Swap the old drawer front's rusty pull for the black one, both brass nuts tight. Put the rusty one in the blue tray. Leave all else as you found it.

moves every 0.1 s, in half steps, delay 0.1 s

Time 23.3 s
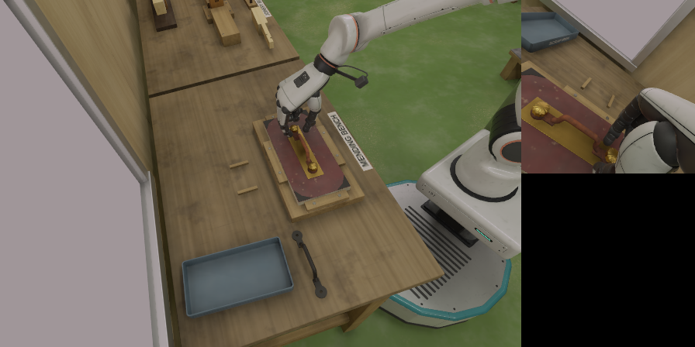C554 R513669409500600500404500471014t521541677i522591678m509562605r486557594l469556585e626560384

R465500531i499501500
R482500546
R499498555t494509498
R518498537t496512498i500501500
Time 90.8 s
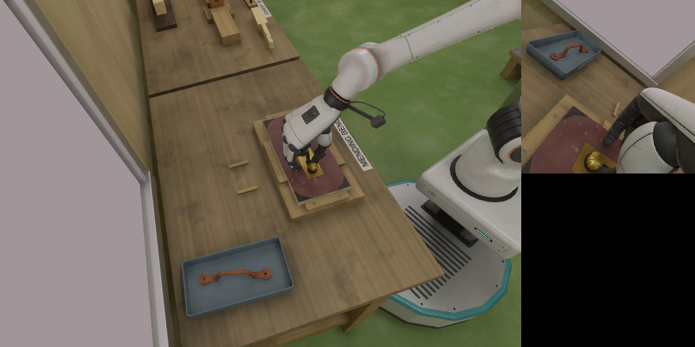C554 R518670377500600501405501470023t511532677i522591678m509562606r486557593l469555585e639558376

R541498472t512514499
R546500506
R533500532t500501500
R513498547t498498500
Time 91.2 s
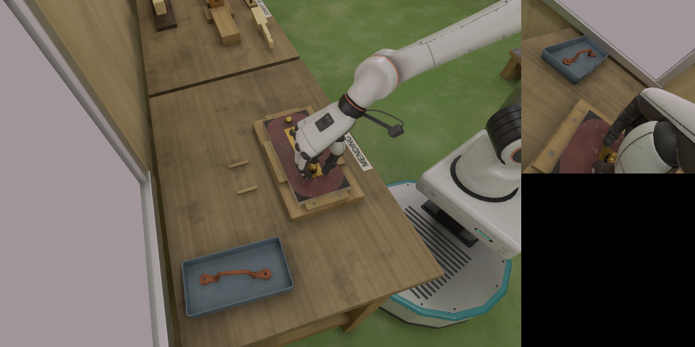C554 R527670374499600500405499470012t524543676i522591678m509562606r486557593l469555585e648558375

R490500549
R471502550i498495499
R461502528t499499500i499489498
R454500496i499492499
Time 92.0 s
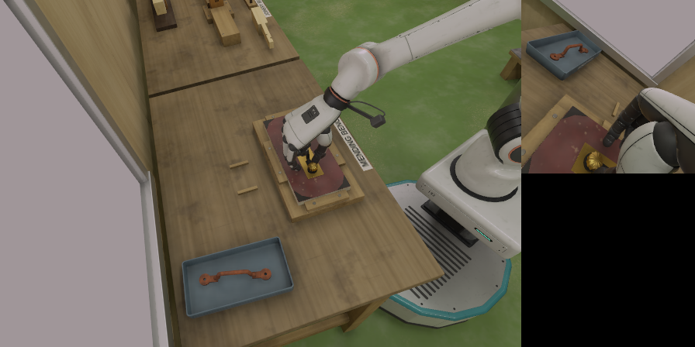C554 R518670377500600501405501470024t511531677i522591678m509562606r486557593l469555585e639558376

R541500472t514514499
R548498506t505508499
R536498530t499501500
R511498542498498500500t498498500
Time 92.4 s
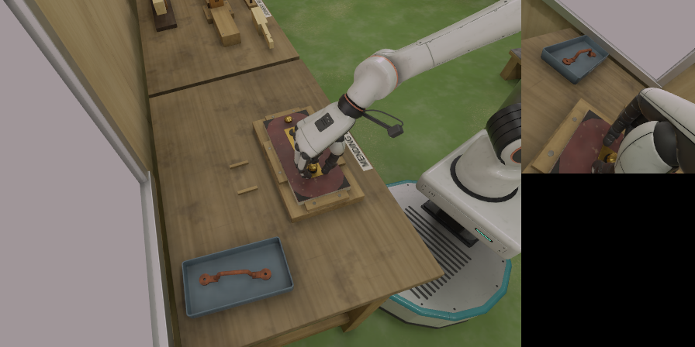C554 R527670374499600500405499470012t524543676i522592678m509562606r486557593l469555585e648558375

R481500527500484498500t498498500
R463500514502470498500
R470502507500464498500t499499500i498495499
R490502500500464500500
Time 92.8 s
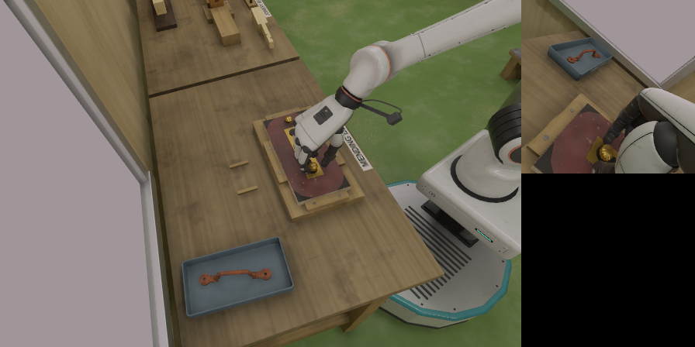C554 R523670378500600500410500455015t522541676i522593678m509562606r486557593l469555585e638558377

R500500500500464500500i500499500
R502498500498466500500
R500500500498478500500
R500500500
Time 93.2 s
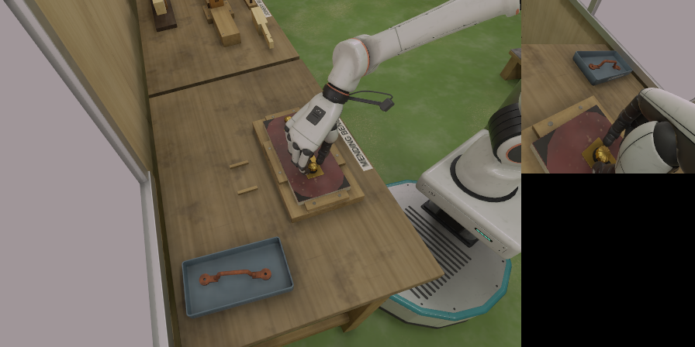C554 R523670378499600501425500434015t522541676i522592678m509562606r486557593l469555585e632558379

hold
hold
Rt500502500i500498500
R500500500t500507500i501492500
Rt500511500i501489500
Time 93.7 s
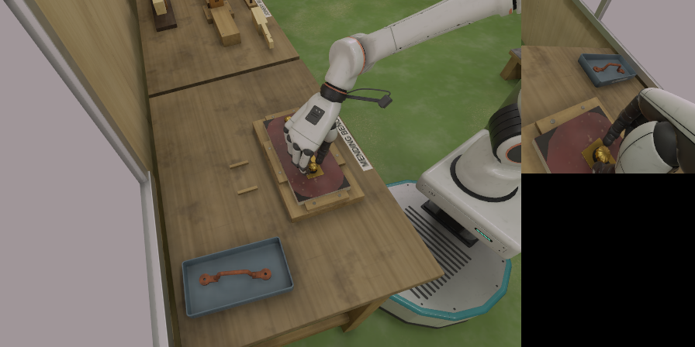C554 R523670378500600500426500433014t522541676i522592678m509562606r486557593l469555585e631559379

Rt500504499i500495499m500500499l501500499
Rt501512496i501490496m500500496r499500496l501501497
Rt502521492i503481492m500499495l501501496
Rt502523492i503479492m500500495r500500496l501501496
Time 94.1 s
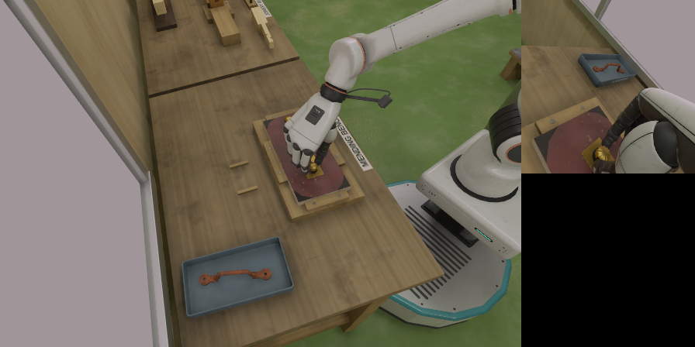C554 R522671378500600500426500433008t522545676i522586678m509562603r486557591l470556583e631559379

R502498498500504500500t502525492i504478492m500500495r500500496l501501496
R502496498500516500500m500500496r500501496
R500496500500530500500m500500496r500501496l500501497
R500498500500538500500m500500496r500501496l500501497
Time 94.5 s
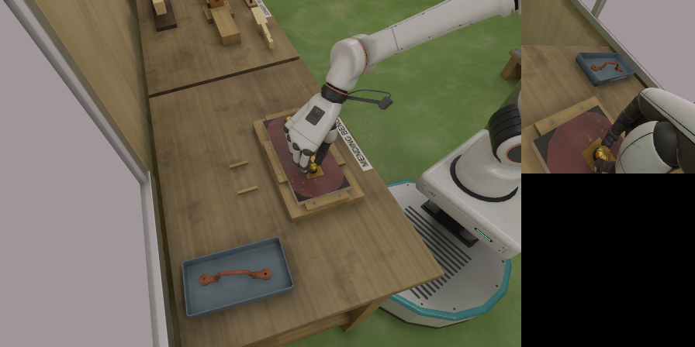C554 R523671378500600500421500439007t520545676i523586678m509562598r486558586l470557578e634558378

R500496500502540502500t505524492m500500496r500501496l500501497
R500498500502540502500m500500496r500501496l500501497
R500498500502538500500m500500496l500501497
R500498500502538500500t507524492m500501497r499502498
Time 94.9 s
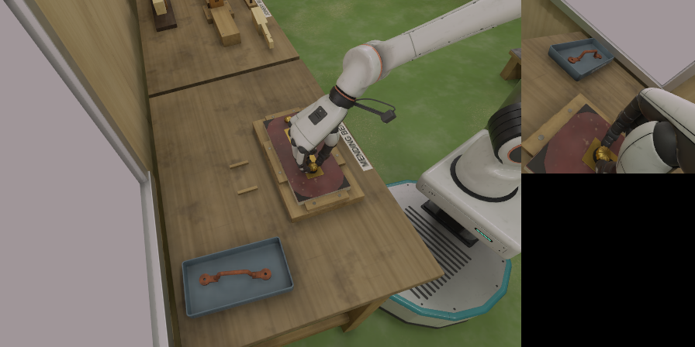C554 R523671378500600499406500466007t518546676i524586678m509562592r486559581l469559574e641558376

R502498500502538500500
R502498500502534500500t509524492m500502498r499502499
R500498500502530500500
R500498502502530500500
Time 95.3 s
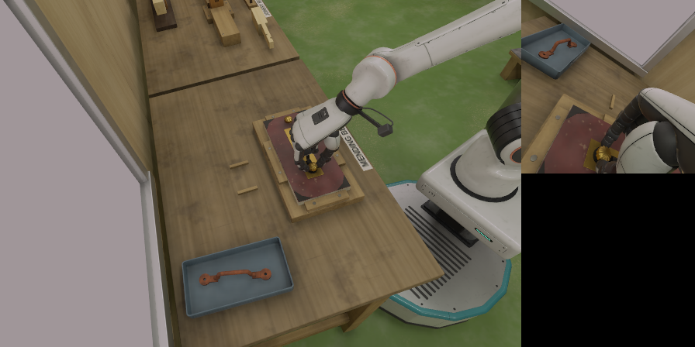C554 R523671378501600500400501491008t517546676i524586678m509564589r485561580l469559573e645558375

R502498502502530500500
R502498500502530500500t511525492r500501499
R500498498500530500500
R500498498500532500500
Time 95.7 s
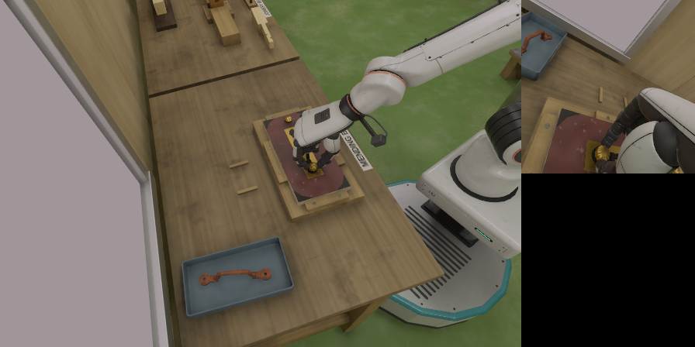C554 R523671378500600500401500514008t518546676i523585678m509564589r486561580l469559573e647558375

R500498500502530500500
hold
R500498500502506498500
hold
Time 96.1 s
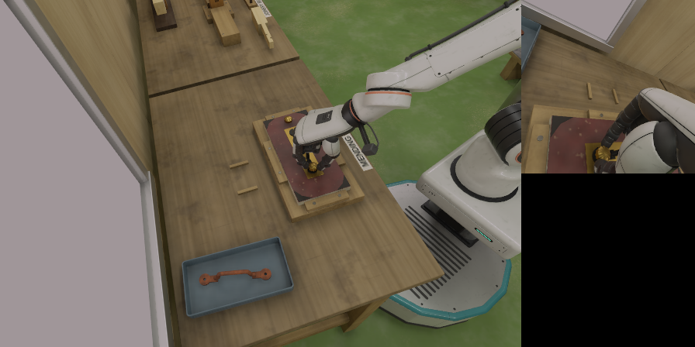C554 R523671378500600500404500529008t520545676i524585678m509564589r486561579l469559572e647558375

hold
R500496500t506516496i501486496
Rt501504499i500497499
R500496500t500499500i500501500
R500494502t500499500i500501500
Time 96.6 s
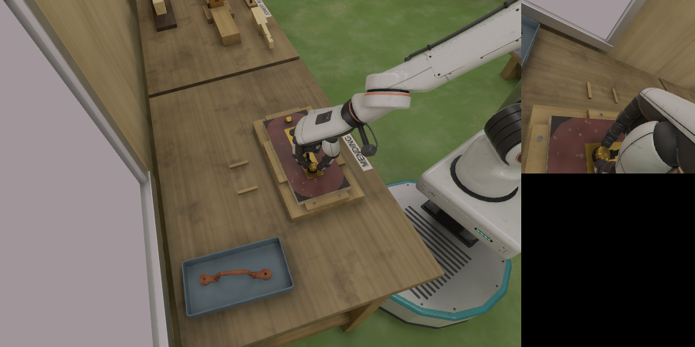C554 R523670378500600500404500529010t520544676i523586678m509564589r486561579l469559572e647558375

Rt501499500i500502500
Rt501499500i500502500
Rt501494500i500507500m500500503r500499502l500499502
Rt501490500i499509500m500495506r500500505l500499505
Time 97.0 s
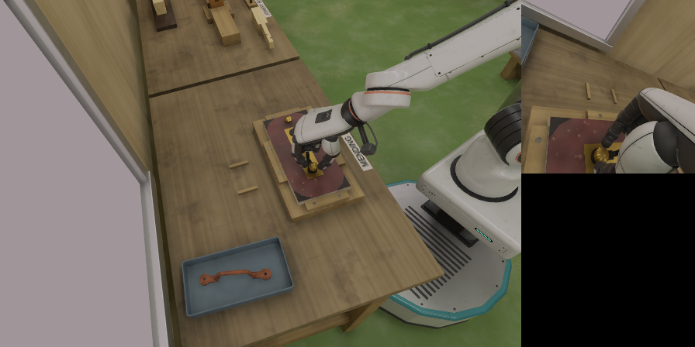C554 R523670378500600500405500530014t520542676i523589678m509564589r486561580l469559572e647558375

Rt501493500i498508500m500499506r500499507l500498504
R502492500t501499500i499503500m500500509r500495507l501498507
R502472502i499501500m500500509r500496506
R498454510500498500500m500499507r500498505l500501504
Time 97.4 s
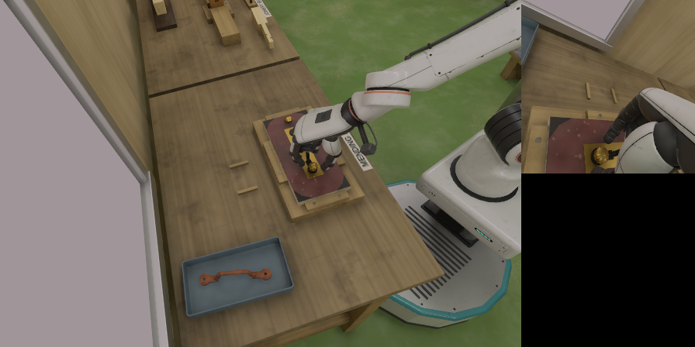C554 R523668378500600500405500530024t521535676i522597678m509562598r486557588l469556579e648558375

R491450527500490500500m500499504r500500503l501500502
R487462542498484500500m499501503r500500503l501499503
R483476554498480500500
R482484560500478500500r500501502
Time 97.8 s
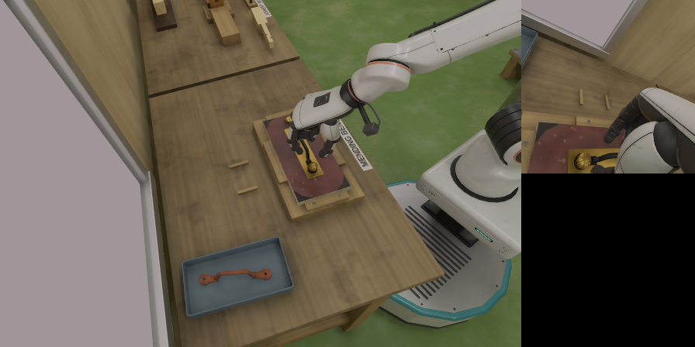C554 R521659385500600500402500521023t521536676i522598678m509561604r486556593l470556584e649558375

R482488560500478500500m500500501
R482490562500476500500
R484496560500474500500
R481498566500472500500
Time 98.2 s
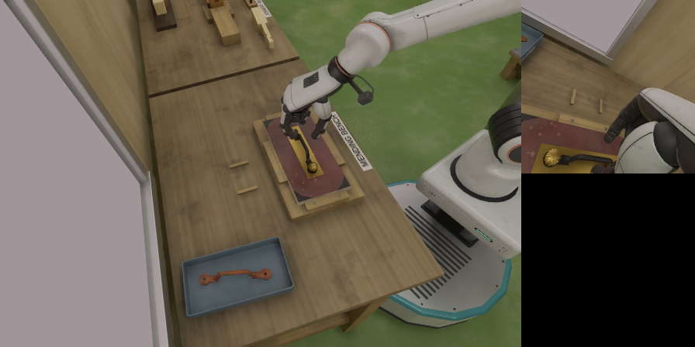C554 R517657397501600500400501506023t521536676i522598678m509562605r486557594l470556584e644558375

R479500576500468500500
R477502579500468500500
R477506575500472502500
R481512568502478502500
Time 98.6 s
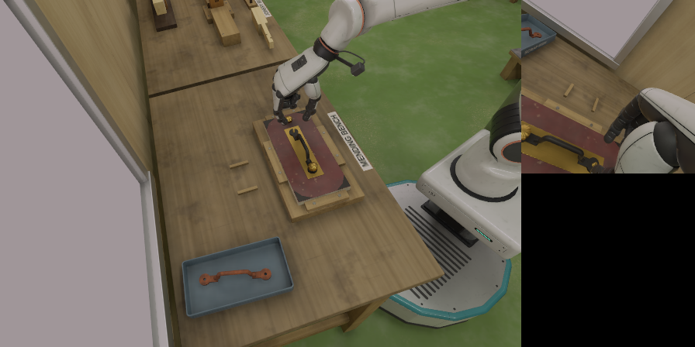C554 R511657415501600500402501480023t521536676i522598678m509561605r486557594l470556584e627560384

R487520557502486500500
R489528541500492500500
R494532521
R498526510
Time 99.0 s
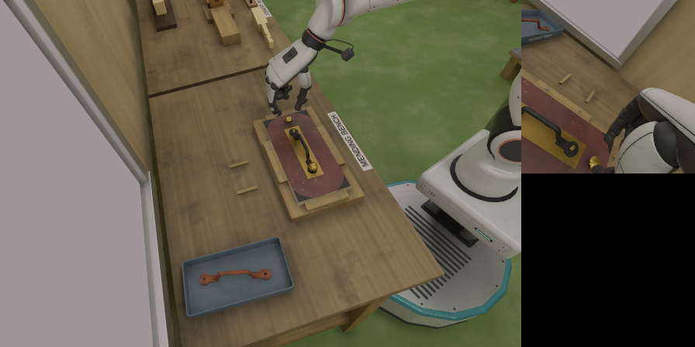C554 R508662426501600500405501470023t521536676i522598678m509561605r486557594l470556584e619562391

hold
hold
R502498498
hold
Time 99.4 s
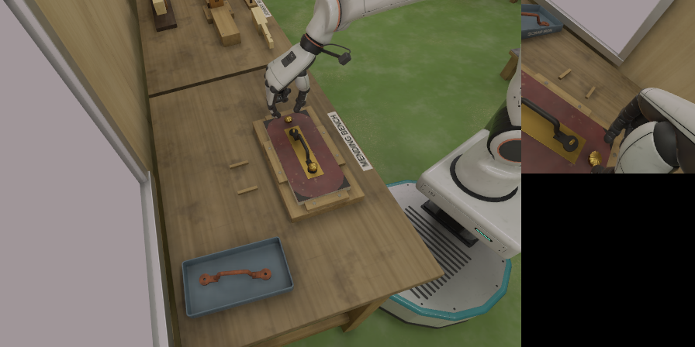C554 R508665427500600500404500470023t521536676i522598678m509561605r486557594l470556584e619563391

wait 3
R502498498
hold
hold
R502514498
R502530498
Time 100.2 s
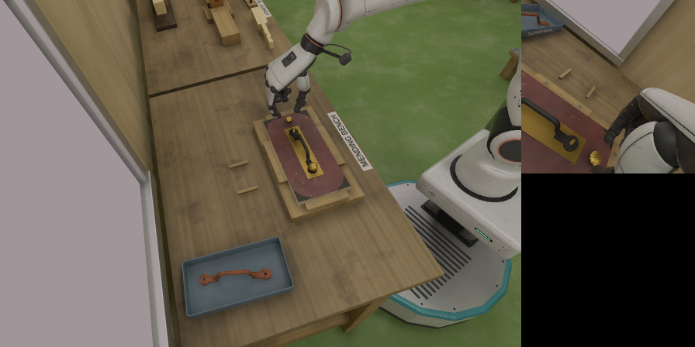C554 R508665427500600500404500470023t521536676i522598678m509561605r486557594l470556584e619563391

R502532500
R502522500
R502512498
hold
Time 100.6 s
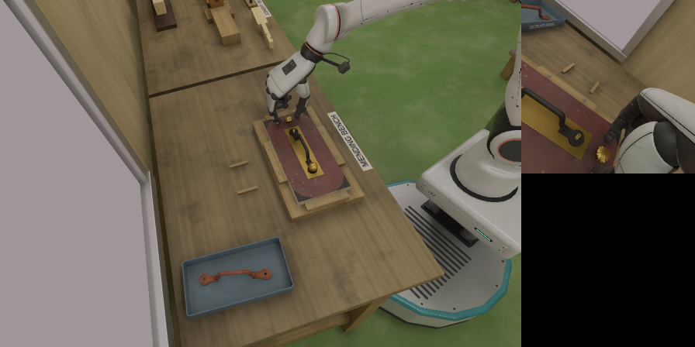C554 R508671427500600500404500471023t521536676i522598678m509561605r486557594l470556584e617563392

hold
Rt500502500i500498500
Rt500508500i500493500
Rt500511500i500489500
Rt500511500i501488500
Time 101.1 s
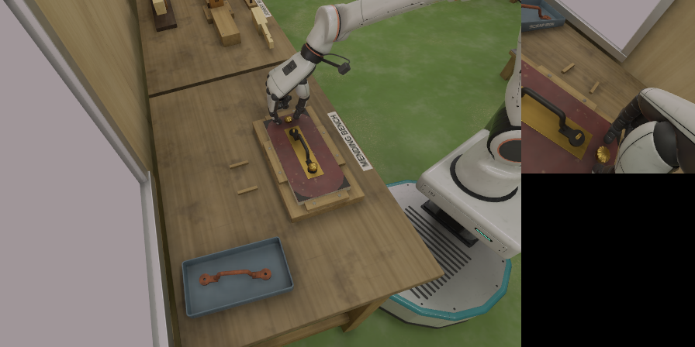C554 R508671427500600500404500471013t521542677i522593678m509561605r486557594l470556584e617563392

Rt500499500i500499500
Rt500503499i500496499m500500498r500500498l500500499
Rt501507497i501492497m500499495r500500496l501500496
Rm500499495r500500496
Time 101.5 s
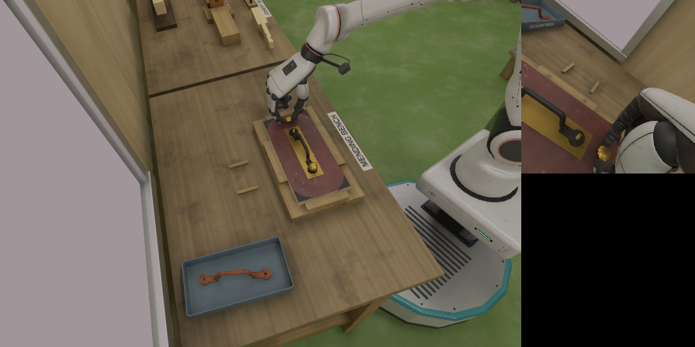C554 R508671427500600500404500471009t522545676i522589678m509562603r486557592l470556583e617563392

Rt500508498i501492498m500500495r500500496l501501496
R500496500m500500495r500500496l501501496
R500492500r500500496
R500478498m500500496r500501496l500501497
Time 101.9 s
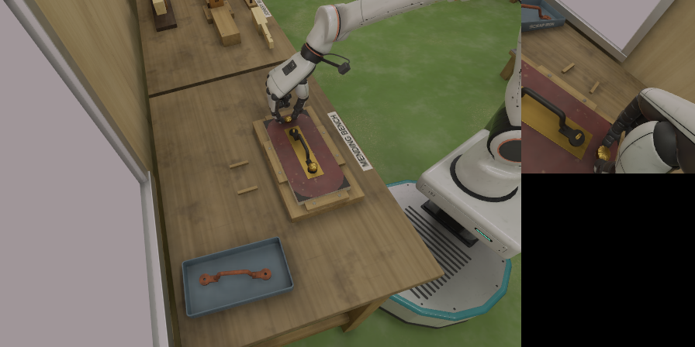C554 R508671427500600500404500471008t521546676i522588678m509561597r486557587l470557578e617563392

R503466492t501508498m500500496r500501496l500501497
R508464477
R512474463m500500496r499501496l500501497
R513486458
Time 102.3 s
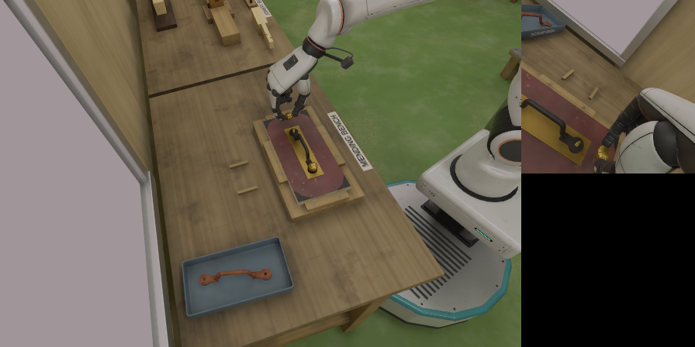C554 R509665423500600500404500471008t521546676i522588678m509561593r486558582l470558574e622561389

R513496456m500501497r499502498l500501498
R510504461
R507506473m500502498r500502499
R504506487
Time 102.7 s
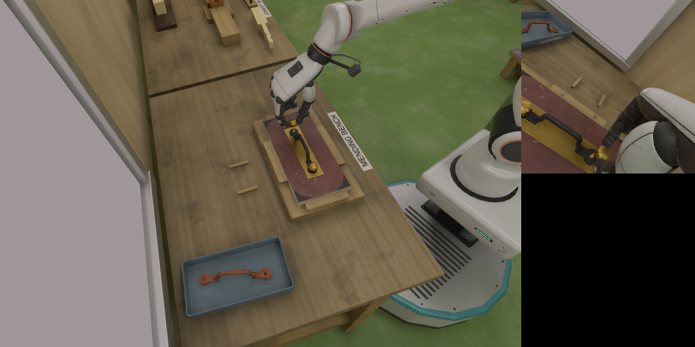C554 R511665415500600500404500471009t521546676i522588678m509563590r486560580l469559573e625560385

hold
hold
hold
R504498499
R504500499500500502500
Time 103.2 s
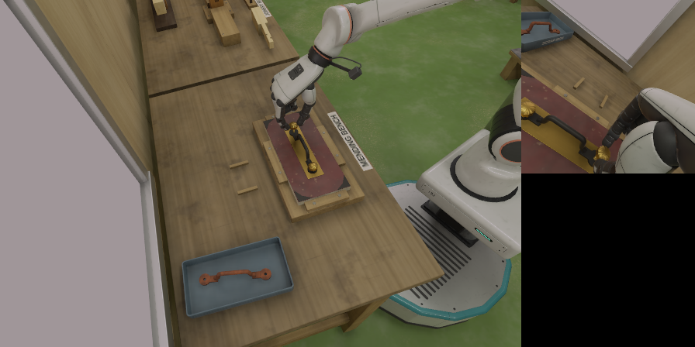C554 R511666414500600500404500471009t521546676i522588678m509564589r486560580l469559573e625560385

R504504499
R502506500
R500506500
R500506498
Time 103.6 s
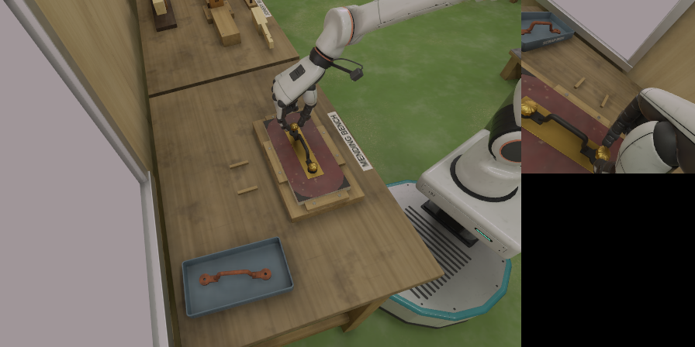C554 R512667414499600500404500471009t521546676i522588678m509564589r486560580l469559573e625560385

R502508498
R502508498
hold
hold
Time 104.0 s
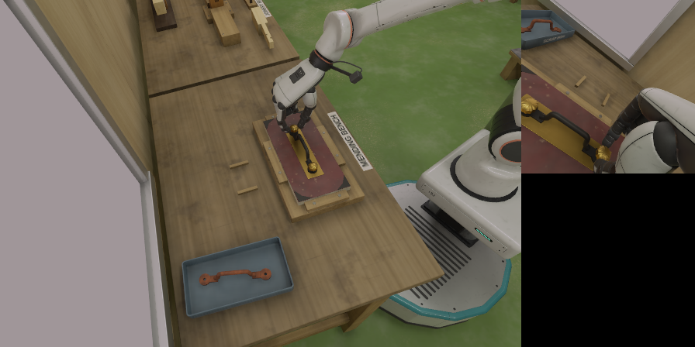C554 R512669414500600500404500471009t521546676i522588678m509564589r486560580l469559573e625560385

hold
R500500500t501504499i500496499
R496502499t500499500i500499500
R476502496i500501500
R460500487t500499500i500502500
R473500469t500504499i500503500
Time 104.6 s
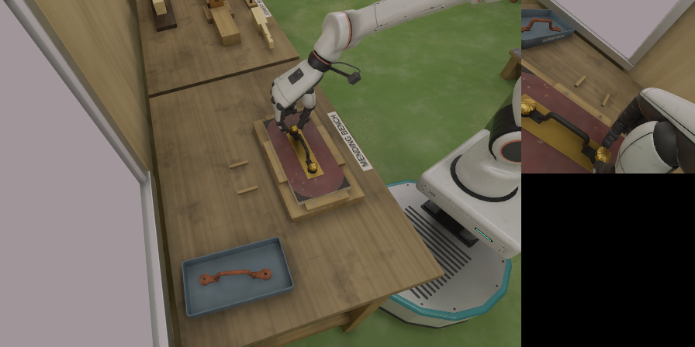C554 R510669414500600500404500471016t521539677i522588678m509564589r486560580l469559573e623561386

R503500458
R546500477t503519497
R573500510t503518497
R553498537t501505499i500501500m500498504r500499502l500499502
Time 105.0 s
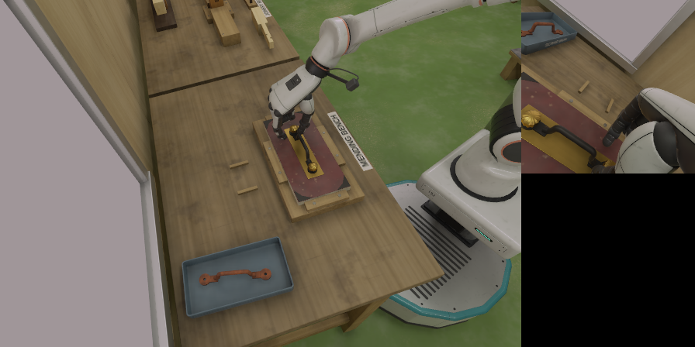C554 R511669409500600500404500471016t521540676i522591678m509564589r486560580l469559573e626560384

R510498550t500498501m500499506r500496505l501496504
R486500561t499495501i498498499m500499508r500498508l501497507
R477500567i498493499m500500507
R452502531i499484497r500500503
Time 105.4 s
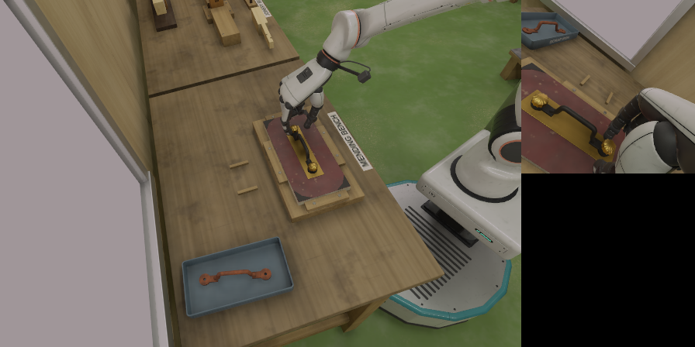C554 R515669419499600500405499470018t521543676i521601679m509562596r486557587l470556578e624561387

R425500486i500493499m500500503r500500502l500500502
R450500457i500499500m499500503r500500503l501500502
R493498446i500502500m499500503r500500503l501500502
R515494444i500501500m500500503r500500503l501500503
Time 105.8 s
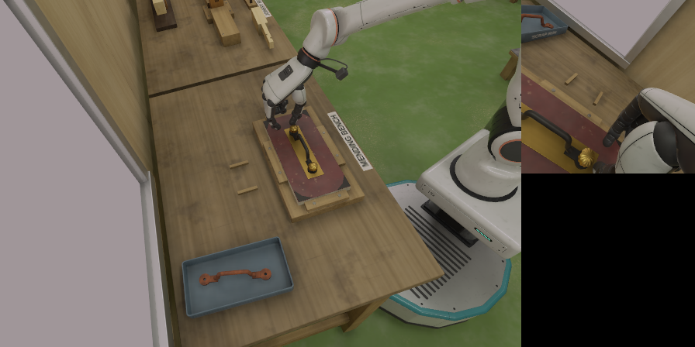C554 R505670416501600500405501470015t517540676i522591678m509562600r486557590l470556581e619562388

R526496441t509501501m500500503
R556498467t518506501m500500503
R577498500t520515499
R551498535t505506499r500500501
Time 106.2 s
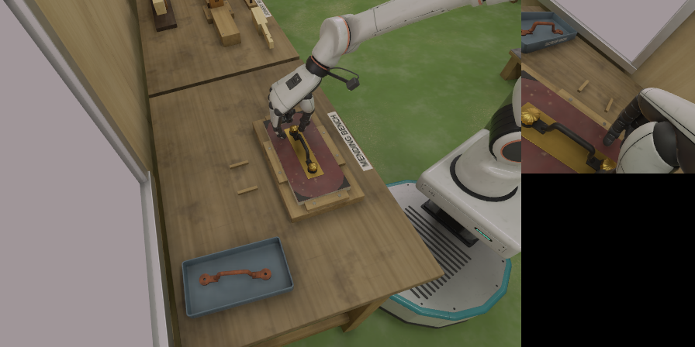C554 R514669409499600501405499470016t523539677i522592678m509561604r486557593l470556584e629559383

R510500550t498501500
R486500560t495499500
R477500567i498493499
R453502529i499485498
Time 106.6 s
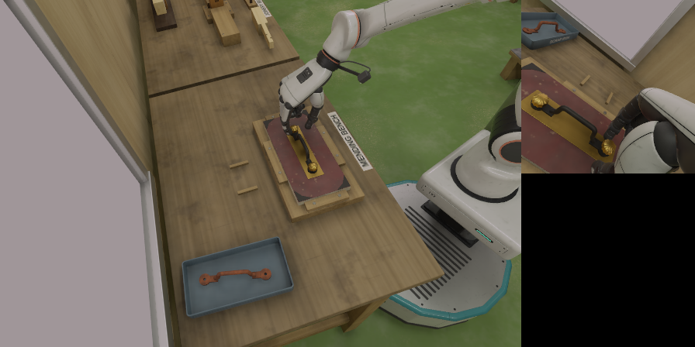C554 R515669419499600500405499470019t522542677i521601679m509562605r486557593l470556584e624561387

R425500486i500493499
R450498457i500499499m500500501l500500501
R494498448i500501500
R515496444i500502500
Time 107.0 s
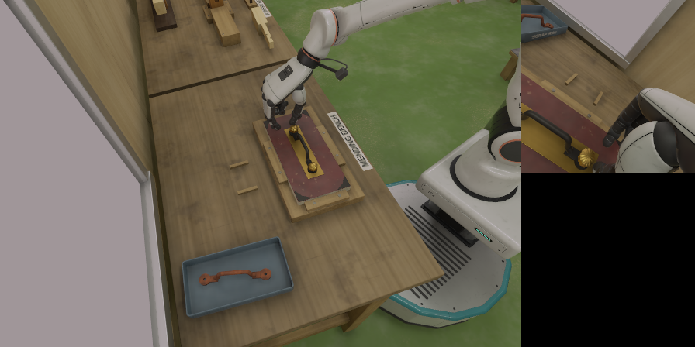C554 R505669416501600500405501470014t517540676i522590677m509562605r486557594l470555584e619562388

R526498441t509501501
R556498465t517506501
R577498500t520515499
R551498537t505506499
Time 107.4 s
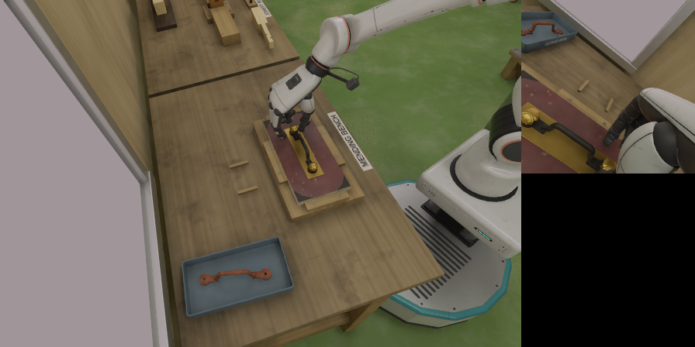C554 R514669409499600501405499470016t522539677i522591678m509562606r486557594l470556585e629559383

R508500550t498501500
R486500560
R476500569t496499500
R452504531t498499500i499485498
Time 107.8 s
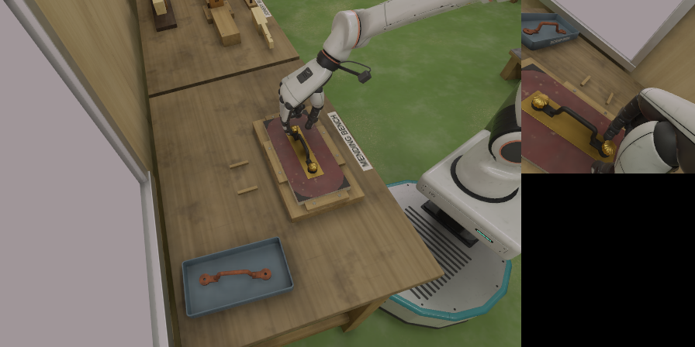C554 R515669419499600500405499470019t523541677i521602679m509562606r486557594l470556585e624561387

R425500486
R448498457i500499500
R493498446
R515496444
